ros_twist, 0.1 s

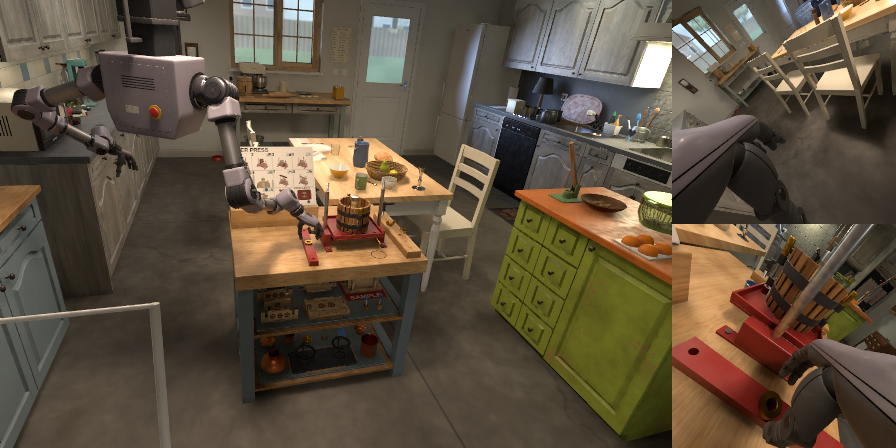R 301 -483 803, 0 0 -100, 48 -88 0, 58, tips 14 10 124, 24 84 125, 5 83 126, -11 40 66, -27 38 60. L 331 482 951, 0 0 -100, -100 0 0, 96, tips 15 12 123, 26 -105 124, 5 -106 125, -16 -106 122, -40 -102 103. Base. Camera -1244 -961 1653, 88 20 -43, 26 -96 7

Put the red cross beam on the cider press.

right_twist: {linear: {x: -0.002, y: 0.005, z: 0.001}, angular: {x: 0.00, y: 0.00, z: 0.00}}
right_gripper: {position: 0.058}
right_thumb: {thumb_x: 0.000, thumb_y: 0.000, thumb_z: 0.000}
right_index: {index_x: 0.000, index_y: 0.000, index_z: 0.000}
right_middle: {middle_x: 0.000, middle_y: 0.000, middle_z: 0.000}
right_ring: {ring_x: 0.000, ring_y: 0.000, ring_z: 0.000}
right_little: {little_x: 0.000, little_y: 0.000, little_z: 0.000}
left_twist: {linear: {x: 0.000, y: 0.000, z: 0.000}, angular: {x: 0.00, y: 0.00, z: 0.00}}
left_gripper: {position: 0.096}
left_thumb: {thumb_x: 0.000, thumb_y: 0.000, thumb_z: 0.000}
left_index: {index_x: 0.000, index_y: 0.000, index_z: 0.000}
left_middle: {middle_x: 0.000, middle_y: 0.000, middle_z: 0.000}
left_ring: {ring_x: 0.000, ring_y: 0.000, ring_z: 0.000}
left_little: {little_x: 0.000, little_y: 0.000, little_z: 0.000}
cmd_vel: {linear: {x: 0.000, y: 0.000}, angular: {z: 0.00}}
